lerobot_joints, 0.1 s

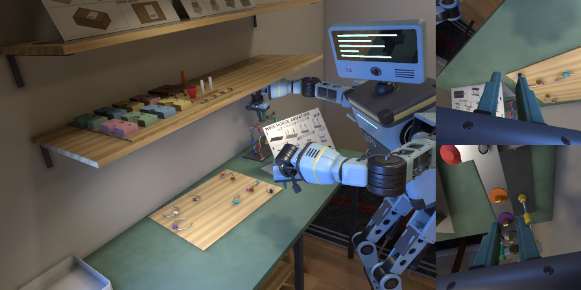R joints 121 66 -100 54 -99 98 -63, 468 -683 216, -18 -19 -96, 75 -66 -1, 21. L joints 120 43 -99 95 122 -67 125, 504 126 229, -12 -52 -84, 98 -18 -3, 22. Torso joints 442. Base. Camera 759 1227 916, 0 -92 -40, -99 5 -12
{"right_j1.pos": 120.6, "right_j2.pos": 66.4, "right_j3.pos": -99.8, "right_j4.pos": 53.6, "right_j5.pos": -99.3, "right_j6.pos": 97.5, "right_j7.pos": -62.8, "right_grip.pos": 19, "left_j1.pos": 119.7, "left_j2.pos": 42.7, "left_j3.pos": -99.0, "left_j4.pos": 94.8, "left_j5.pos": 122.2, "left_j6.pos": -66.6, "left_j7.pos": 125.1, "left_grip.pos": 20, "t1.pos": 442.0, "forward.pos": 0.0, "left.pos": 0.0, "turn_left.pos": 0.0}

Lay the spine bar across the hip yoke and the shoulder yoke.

{"right_j1.pos": 119.9, "right_j2.pos": 66.7, "right_j3.pos": -99.7, "right_j4.pos": 54.3, "right_j5.pos": -99.1, "right_j6.pos": 96.9, "right_j7.pos": -62.4, "right_grip.pos": 0, "left_j1.pos": 119.7, "left_j2.pos": 42.7, "left_j3.pos": -99.0, "left_j4.pos": 94.8, "left_j5.pos": 122.2, "left_j6.pos": -66.6, "left_j7.pos": 125.1, "left_grip.pos": 20, "t1.pos": 442.0, "forward.pos": 0.1, "left.pos": 0.1, "turn_left.pos": 0.0}
